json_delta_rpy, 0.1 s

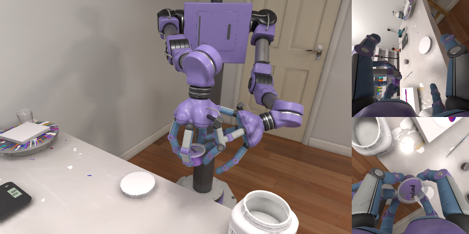R 831 -138 233, 16 -5 -99, -38 -92 -2, 49, tips 0 -35 175, 35 1 175, 0 34 175, -32 1 175. L 711 -78 224, 4 -94 -35, -90 11 -43, 193, tips 0 110 179, 110 0 179, -10 -103 181, -110 0 179. Camera 1407 -180 637, -90 -2 -43, -2 100 1

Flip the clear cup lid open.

{"right": {"grip": 0.18}, "left": {"grip": 1.00, "middle": {"middle_x": 1.0, "middle_y": -1.7, "middle_z": -1.0}}}
